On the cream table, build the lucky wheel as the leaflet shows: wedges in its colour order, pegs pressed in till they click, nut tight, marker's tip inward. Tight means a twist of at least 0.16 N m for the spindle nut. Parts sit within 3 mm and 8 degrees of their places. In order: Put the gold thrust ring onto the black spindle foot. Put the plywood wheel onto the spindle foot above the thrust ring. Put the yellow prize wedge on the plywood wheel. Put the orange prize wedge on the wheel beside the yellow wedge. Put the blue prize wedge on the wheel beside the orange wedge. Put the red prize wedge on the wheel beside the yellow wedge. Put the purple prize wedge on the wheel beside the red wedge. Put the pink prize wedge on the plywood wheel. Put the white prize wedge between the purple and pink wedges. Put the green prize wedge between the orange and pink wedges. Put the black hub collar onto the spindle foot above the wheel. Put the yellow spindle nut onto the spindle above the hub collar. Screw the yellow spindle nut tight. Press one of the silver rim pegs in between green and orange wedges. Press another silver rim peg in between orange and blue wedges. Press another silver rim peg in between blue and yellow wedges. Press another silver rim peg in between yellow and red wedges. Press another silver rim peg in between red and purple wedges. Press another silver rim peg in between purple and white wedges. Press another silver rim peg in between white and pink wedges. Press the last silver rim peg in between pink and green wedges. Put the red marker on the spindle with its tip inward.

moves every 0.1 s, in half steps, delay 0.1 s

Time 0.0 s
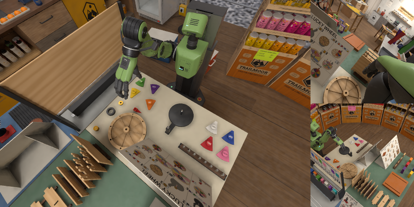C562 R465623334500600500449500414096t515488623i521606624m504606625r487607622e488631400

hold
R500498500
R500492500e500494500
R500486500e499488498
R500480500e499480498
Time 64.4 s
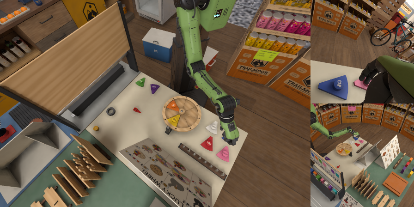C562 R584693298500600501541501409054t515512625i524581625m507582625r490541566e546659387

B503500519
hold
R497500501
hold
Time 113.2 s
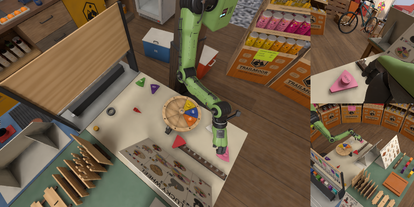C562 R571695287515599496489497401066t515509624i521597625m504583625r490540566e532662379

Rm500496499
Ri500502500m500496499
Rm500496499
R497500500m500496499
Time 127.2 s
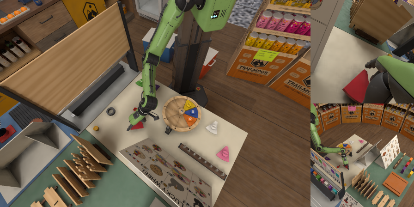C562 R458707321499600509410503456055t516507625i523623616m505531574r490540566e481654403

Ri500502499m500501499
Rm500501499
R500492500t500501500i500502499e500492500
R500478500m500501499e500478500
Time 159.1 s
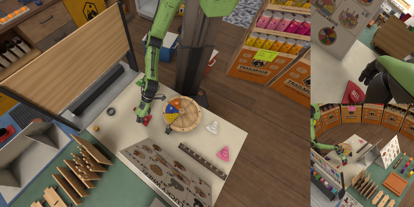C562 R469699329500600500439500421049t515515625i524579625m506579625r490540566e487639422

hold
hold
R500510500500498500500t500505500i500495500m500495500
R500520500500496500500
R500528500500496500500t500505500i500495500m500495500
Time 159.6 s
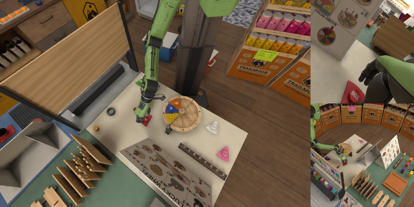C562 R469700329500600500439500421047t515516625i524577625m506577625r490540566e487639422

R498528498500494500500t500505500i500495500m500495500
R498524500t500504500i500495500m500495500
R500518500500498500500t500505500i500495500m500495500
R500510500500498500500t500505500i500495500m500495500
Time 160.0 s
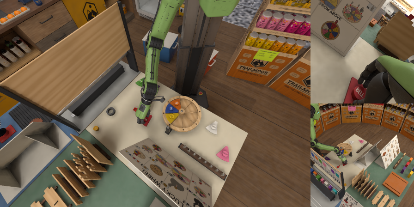C562 R469706329500600500442500419033t515522625i524570625m506570625r490540566e488640421

Rt500505500i500495500m500495500
Rt500505500i500495500m500495500
Rt500502500i500499500m500499500
Rt500508498i499497499m500498499r500500499
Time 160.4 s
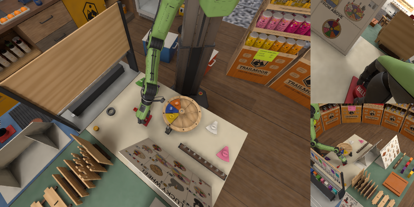C562 R469707328500600500442500418024t515526625i524565626m506565626r490540566e488640420

Rt501513496i499495498m500495497r500500497
Rt501515495i499493498m500493497
R500498500t501514496r500500497
R502482500t501515496i499492498m499492498r500500497
R510464503498500502500r500500497
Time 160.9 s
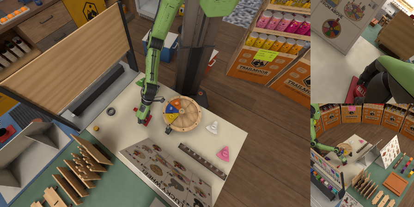C562 R469707329500600500442500418022t515528624i524565625m507565625r490540563e488640420

R535452511498494502500r500500497
R566450520500484500500
R588452519500478500500r500501497
R597456512500474500500
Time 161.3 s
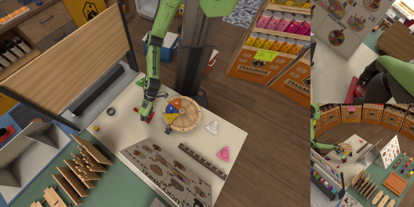C562 R476698331499600499447499415022t515528624i524565625m506565625r490540560e488640426

R603468499500470498500
R607478487500470498500r500501498
R605484473501470496500
R600486464500470498500
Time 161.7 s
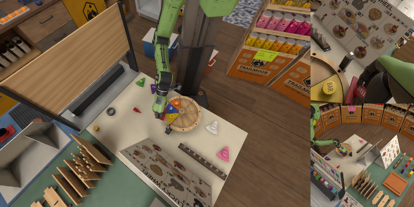C562 R497690331500600499466499406022t515528624i524565625m506565625r490542557e499644428

R587492460502474498500
R571496460502480498500
R549500469500486498500
R529504480500492498500
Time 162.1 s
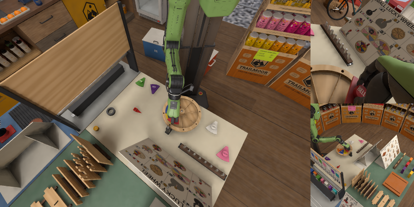C562 R515688322501600500485500401022t515528624i524565625m506565625r490542556e513647420

R513504492
hold
R502500500498500500500
hold
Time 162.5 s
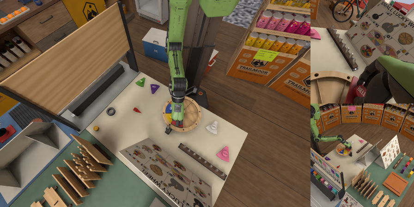C562 R519689320502600501488501401022t515528624i524565625m506565625r490542556e516646417

hold
R502506500
R502512500498498500500
R504518503
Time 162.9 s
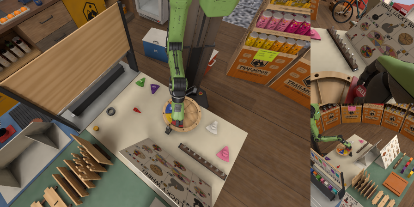C562 R519690320502600500489500401022t515528624i524565625m506565625r490542556e517647418

R503520507
R501522506
R500524502
R500520498
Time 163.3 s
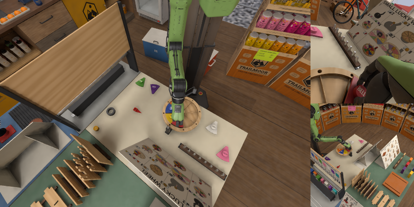C562 R520693320502600499489499401022t515528624i524565625m506565625r490542556e517647419

R500514498
R500510498
R500512500
hold
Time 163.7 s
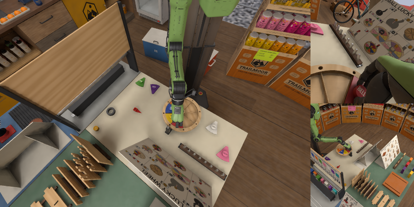C562 R520697320502600499489499401022t515528624i524565625m506565625r490542556e517647418

R500502500
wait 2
Rt500507498i499496499m500496498
R500498500t501500500i500499500m500499500
Rt500499500i500502500m500502500
R500496500t500498500i500503500m500503500
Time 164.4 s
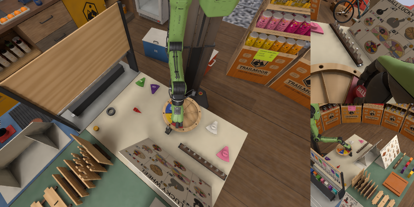C562 R520698320502600499489499401023t515526624i524565625m506565625r490542556e517647418

R500482500t500497500i500504500m500504500
R500468502502498502500t500493500i500508500m500508500r500499502
R497468506511494506500t500488500i500513500m500514500r500499505
R495476507521488511500i500511500r500499506
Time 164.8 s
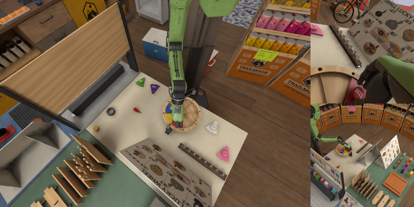C562 R519694320502600499490500401033t515522624i524570626m506570626r490542556e517647418

R493486507526482514500r500499506
R493492509526478514500m501501500r500499505
R495494509522476513500
R497494510520474513500r500500502
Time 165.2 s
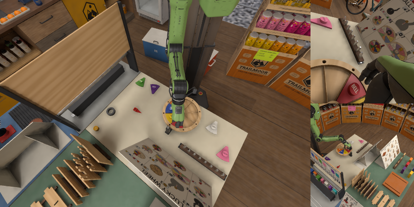C562 R517691323490598518503518402053t515513624i524581626m506581626r490540565e517645410

R497496510518472513500
R497496508517472511500
R497498506513476508500
R497498504509482505500
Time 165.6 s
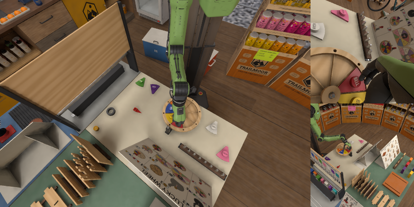C562 R516690325479594526519530407053t515512624i524581626m507581626r490540566e518644407

R499500504505486505500
R499500504503488505500
R500506502504492503500
R500514500
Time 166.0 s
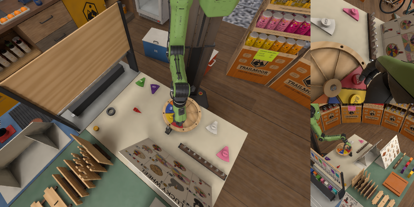C562 R516689326472592528529536411054t515512624i524581626m507581626r490540566e518644405

R500516500
R502514500
R516508498500498498500
R533506497501496494500
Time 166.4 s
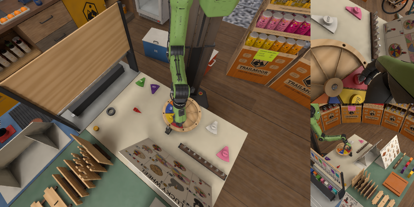C562 R516692326471592528530536412053t515512624i523579625m507581626r490540566e518644405

R549506499501496492500i501503500
R560506507501496490500i501504500
R562506521502494488500i501505500
R558506535501496490500i501506501
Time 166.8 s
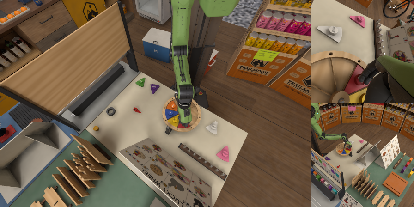C562 R525692326476593527535534413052t515512624i523578625m507581626r490540566e524644405

R548506547501496490500i501507501
R536506556503498492500
R525506564503500494500i502507500
R512506568503502496500
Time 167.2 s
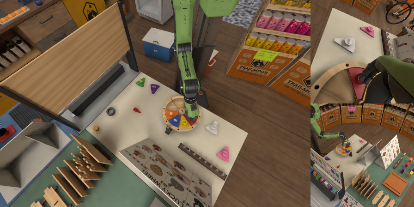C562 R536692334482595527539532414053t515512624i523580625m507581626r490540566e530646413

R498508568
R489508563
R485508550504502503500
R485506534i501502501
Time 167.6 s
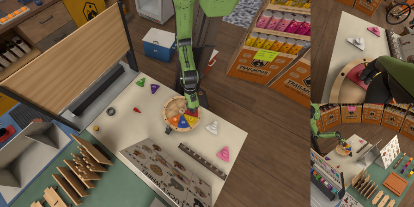C562 R536692349484595526539531413055t515512624i524584625m507581626r490540566e531647429

R489498519i501501501
R493490509
R496484501i500499500
R498484500i499497500
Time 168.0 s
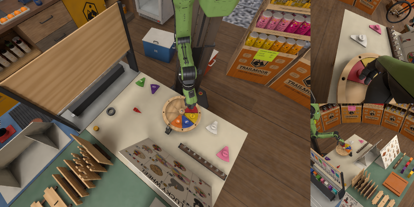C562 R535691352483595528538532413055t515512624i525585626m507581626r490540566e531647430

R498490500i499497499
hold
hold
hold
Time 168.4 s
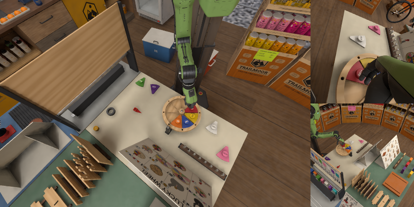C562 R534689352483595528538532413054t515512624i524581625m507581626r490540566e531647430

R502500498500494502500
R503500494499486504500
R503500490499478506500
R502500488499472506500
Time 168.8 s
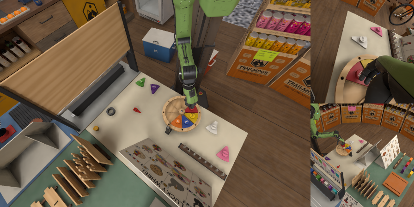C562 R535689351480594526544533416054t515512624i524581625m507581626r490540566e531647429

R502500486499468508500
R504500484497466508500
R504502486497466508500
R504502486497466508500
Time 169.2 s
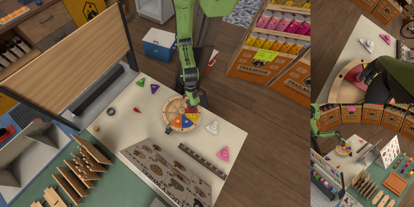C562 R535689348469593519561535428054t515512624i524581625m507581626r490540566e532647426

R502500488497470508500
R501500490497476506500
R503500494497482504500
R503500494498488502500
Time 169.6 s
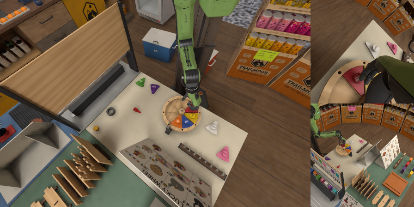C562 R535689345461592509573537442054t515512624i524581625m507581626r490540566e533647423

R501508496
R500516500
R500516502
R500512502500502500500
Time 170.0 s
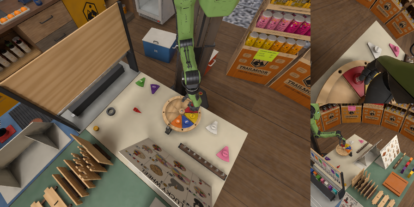C562 R535691345460591507574537444054t515512624i524581625m507581626r490540566e534647423

R497508506
R494506511i500501501
R492506513i500502501
R490504511i500503501
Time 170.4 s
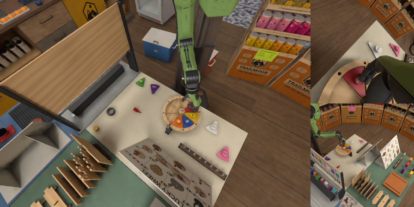C562 R535692346460592507574536443053t515512624i523579625m507581626r490540566e534647424

R493496509
R493488505
R496484501i501502500
R498484498i501500500
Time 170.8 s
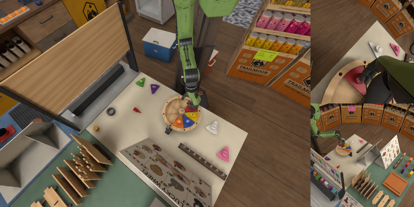C562 R534690347460591508574537443054t515512624i523582626m507581626r490540566e533647426

R498490500
Ri500499500
R500500500
hold
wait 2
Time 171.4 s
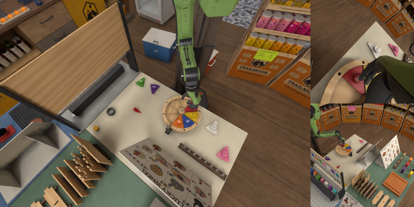C562 R534688347460591508574537443054t515512624i524582626m507581626r490540566e533647425

R495500503500506500500t500502500i500499500m500499500
R491500507498514500500t500507499i499496499m500496499r500500499
R484502512498522498500t500502500i500499500m500499500r500500501
R478502515498528498500t500507499i500496499m500496499r500500499
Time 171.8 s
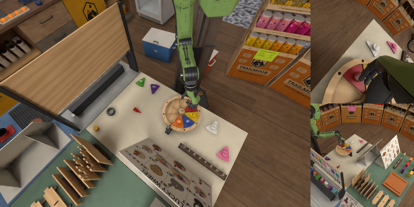C562 R532689348462592511568536436047t515517624i523579625m507579625r490540566e532647427

R473502518498532498500t500498500i500499500m500501500r500500501
R473502518496534497500
R473504520497536495500m500501501
R471504520495536495500i500501500
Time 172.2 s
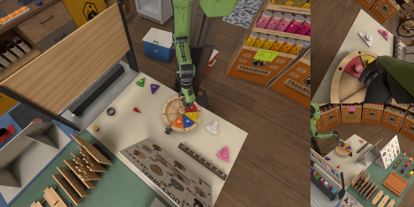C562 R527689352467593517553533422048t515516624i524578625m507579625r490540566e528647431

R469502522494534497500
R468502524494534497500
R466504523495536495500
R466504525493534495500
